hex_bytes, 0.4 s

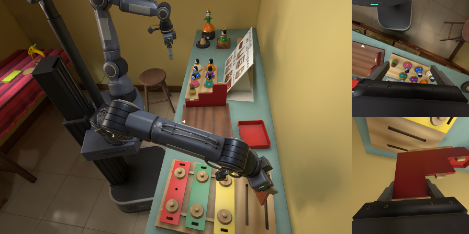R 214 634 301, 56 83 9, -17 0 99, 78. L -104 588 1077, 0 100 0, -11 0 99, 110. Base. Camera 1670, -9 72 69, 99 12 0

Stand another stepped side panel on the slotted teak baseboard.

7BBC6B7A55DF7FB4D165A800800800800800800000800800800
